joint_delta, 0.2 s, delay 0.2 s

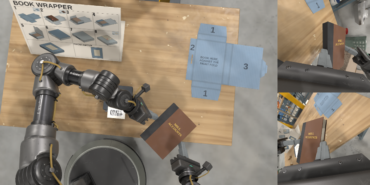R joints 56 11 -58 104 -67 -36 -55, 509 97 149, 30 67 -68, 54 -70 -47, 0. L joints 32 59 -28 130 -66 -15 -36, 467 249 148, 43 -57 -70, -1 -78 62, 0. Torso joints 805. Base. Camera 417 280 1270, 4 7 -100, 88 -47 0

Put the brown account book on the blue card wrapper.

R499499501501503502498501 L499499501501504501499500 B500500476
